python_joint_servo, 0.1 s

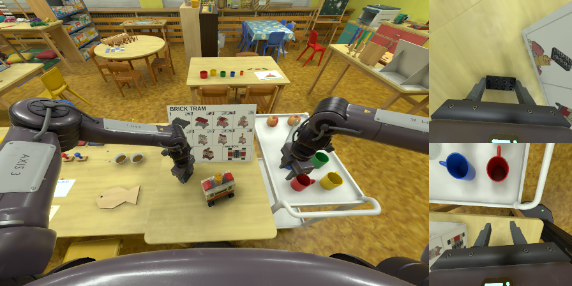R joints 112 64 -120 119 -77 3 42, 405 -288 157, 0 0 -100, -98 -18 0, 41. L joints 93 25 -126 92 -55 1 37, 469 133 13, 0 0 -100, 87 -50 0, 63. Torso joints 701. Base. Head -1 50. Camera 132 -2 668, 64 -1 -77, -1 -100 0
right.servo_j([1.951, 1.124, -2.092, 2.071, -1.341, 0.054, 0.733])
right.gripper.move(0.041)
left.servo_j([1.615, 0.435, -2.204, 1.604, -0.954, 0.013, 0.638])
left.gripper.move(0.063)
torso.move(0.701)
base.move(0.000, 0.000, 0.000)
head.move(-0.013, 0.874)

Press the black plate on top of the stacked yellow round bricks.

left.servo_j([1.630, 0.441, -2.192, 1.624, -0.973, 0.016, 0.656])
left.gripper.move(0.053)
